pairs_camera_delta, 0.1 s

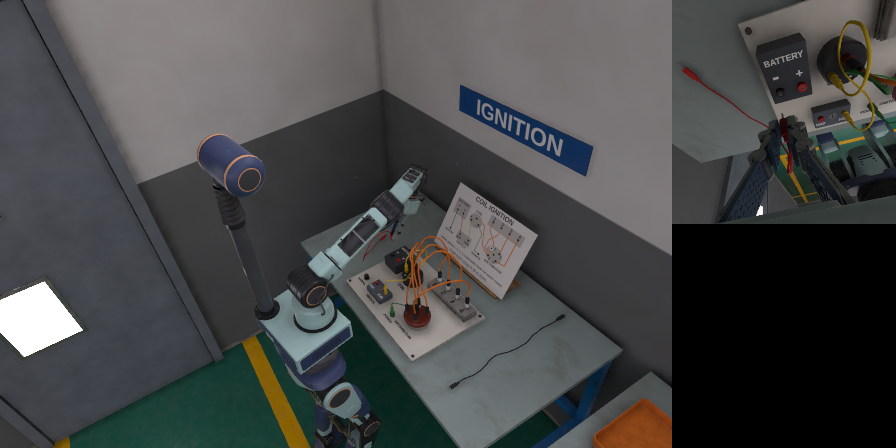R 242 40 1972, -26 85 46, 47 53 -71, 11. Base. Camera 1518, -14 -75 -65

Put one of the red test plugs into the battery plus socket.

position x=+19 y=+45 z=-2 rotation rx=-3.4 ry=-4.0 rz=+3.8 grip=-11 | base forward=+0 left=+0 turn_left=+0.0
